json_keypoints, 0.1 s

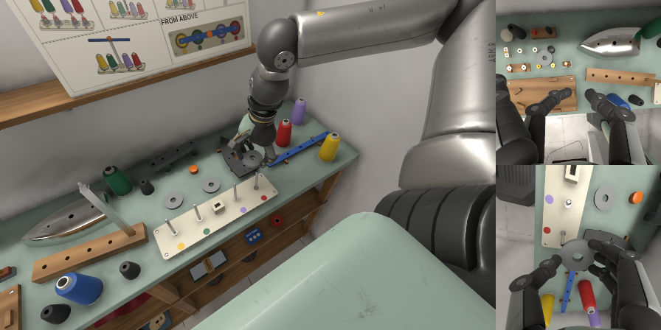R 452 -272 146, 14 4 -99, 94 30 15, 50, tips 0 -36 145, 23 23 146, 0 32 146, -23 22 146. L 490 359 213, 30 -4 -95, -14 -99 0, 20, tips 0 19 145, 23 -102 129, 0 -18 147, -23 -102 129. Base. Camera 118 -40 610, 53 -34 -78, -54 -84 0
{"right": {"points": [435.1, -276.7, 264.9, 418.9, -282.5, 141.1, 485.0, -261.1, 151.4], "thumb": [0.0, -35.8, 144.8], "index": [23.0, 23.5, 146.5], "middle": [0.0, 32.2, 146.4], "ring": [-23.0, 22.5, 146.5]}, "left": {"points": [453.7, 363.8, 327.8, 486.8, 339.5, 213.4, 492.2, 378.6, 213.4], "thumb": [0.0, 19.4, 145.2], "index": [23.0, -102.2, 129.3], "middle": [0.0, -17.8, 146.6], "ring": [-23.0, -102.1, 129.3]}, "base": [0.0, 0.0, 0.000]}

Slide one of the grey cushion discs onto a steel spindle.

{"right": {"points": [423.3, -278.4, 254.4, 402.8, -286.8, 133.2, 454.5, -267.0, 135.8], "thumb": [0.0, -24.6, 142.9], "index": [23.0, 16.7, 144.6], "middle": [0.0, 26.3, 145.4], "ring": [-23.0, 18.0, 145.4]}, "left": {"points": [453.8, 363.6, 327.7, 486.9, 339.1, 213.2, 492.4, 378.6, 213.3], "thumb": [0.0, 19.3, 145.3], "index": [23.0, -102.1, 129.2], "middle": [0.0, -18.2, 146.4], "ring": [-23.0, -101.6, 129.9]}, "base": [-0.1, -0.2, 0.000]}
